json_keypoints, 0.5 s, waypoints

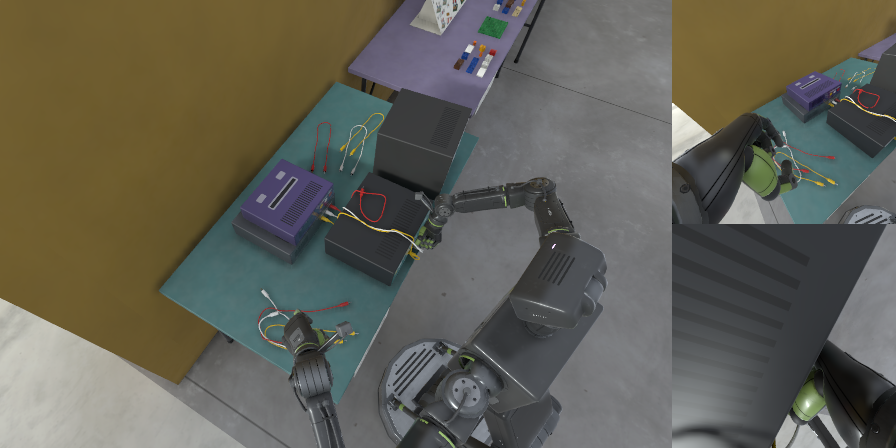R 429 -196 37, -1 82 -57, -6 -57 -82, 0, tips 13 35 106, 19 57 109, 7 45 62, -10 43 56, -22 42 51. L 376 335 419, 1 -42 -91, -100 0 -1, 11, tips 18 -28 106, 17 -66 108, 7 -43 74, -10 -40 66, -21 -40 59. Base. Camera 138 497 1391, 37 -36 -86, -70 -71 0
{"right": {"points": [429.4, -294.8, 105.1, 429.4, -190.2, 45.4, 428.2, -201.8, 28.6], "thumb": [13.4, 35.4, 106.1], "index": [18.6, 56.6, 108.5], "middle": [6.7, 45.2, 62.4], "ring": [-9.8, 43.0, 55.7], "little": [-22.1, 41.7, 50.7]}, "left": {"points": [375.5, 385.5, 528.1, 360.7, 334.7, 419.3, 392.0, 334.6, 419.6], "thumb": [17.7, -28.2, 106.3], "index": [17.4, -65.8, 107.6], "middle": [6.5, -43.3, 74.1], "ring": [-10.0, -39.8, 66.3], "little": [-21.0, -39.5, 59.0]}, "base": [0.0, 0.0, 0.000]}

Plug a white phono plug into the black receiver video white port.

{"right": {"points": [428.0, -295.7, 105.8, 428.8, -191.2, 46.0, 427.7, -202.5, 29.5], "thumb": [13.1, 34.4, 106.2], "index": [18.7, 57.1, 108.6], "middle": [6.8, 45.3, 62.4], "ring": [-9.9, 43.2, 55.6], "little": [-21.5, 41.9, 51.4]}, "left": {"points": [378.0, 385.4, 527.4, 362.8, 334.5, 418.6, 394.3, 334.5, 418.8], "thumb": [17.7, -28.3, 106.3], "index": [17.2, -66.1, 107.4], "middle": [6.5, -43.4, 74.2], "little": [-21.5, -39.6, 58.7]}, "base": [0.3, 0.0, 0.001]}
